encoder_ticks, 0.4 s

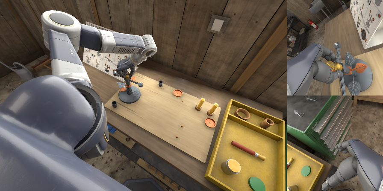R joints 82 5 -7 131 36 -110 35, 287 -406 205, 51 47 -72, 33 -88 -34, 96, tips 15 -12 123, 21 106 124, 4 106 125, -13 107 122, -28 104 102. L joints 59 97 -113 81 76 -95 137, 442 477 178, -1 0 -100, 42 -91 0, 14, tips 15 -33 124, 23 -63 125, 6 -61 125, -9 -40 60, -21 -39 54. Torso joints 655. Base. Head 41 51. Camera 89 50 689, 47 41 -78, 66 -75 0
2982,2109,1964,3536,2458,794,2448,96,15,-12,123,21,106,124,4,106,125,-13,107,122,-28,104,102,2715,3154,757,2964,2909,964,3605,14,15,-33,124,23,-63,125,6,-61,125,-9,-40,60,-21,-39,54,655,0,0,2048,2515,2634

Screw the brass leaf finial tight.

2980,2107,1962,3534,2454,798,2449,96,15,-12,123,21,106,124,4,106,125,-13,107,122,-28,104,102,2885,3204,733,3184,2706,1273,3252,0,16,-43,121,23,-57,124,6,-55,123,-9,-41,57,-21,-40,52,655,0,0,2048,2514,2634
